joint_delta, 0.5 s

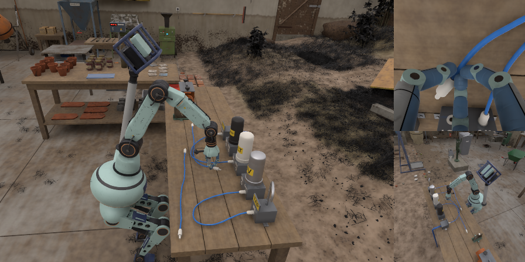R joints 10 9 111 3 44 -75, 436 -79 55, 7 -2 -100, 46 89 2, 2, tips 0 -13 147, 6 6 146, -4 5 147. Torso joints 93. Base. Camera 155 -1310 1015, 13 86 -50, 99 -12 4

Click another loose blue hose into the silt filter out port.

R504561415513525232516t500522488i477485482m524484479 B500500500
